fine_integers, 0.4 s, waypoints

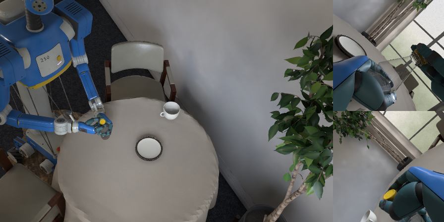R 470 10 930, 21 98 -1, 98 -21 -5, 1, tips 18 39 121, 15 66 123, 7 45 61. L 477 -19 836, 37 -93 -1, -93 -37 6, 5, tips 13 -35 120, 19 -60 121, 5 -50 115. Base. Camera 1209 -778 2402, -27 56 -78, 81 58 13
46987,1043,93028,-13844,-10651,-13184,91,1751,3939,12132,1518,6574,12305,661,4487,6085,47657,-1935,83638,15102,-9610,14282,483,1289,-3507,11996,1927,-5958,12110,506,-5020,11451,0,0,0

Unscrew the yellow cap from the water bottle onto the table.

47049,804,93119,-13808,-10666,-13185,0,1951,7737,9733,2665,1484,8839,648,4502,6252,47100,-1748,83722,14065,-10237,13073,0,2391,-7107,10097,1998,-3845,11317,508,-4934,11442,-17,4,3
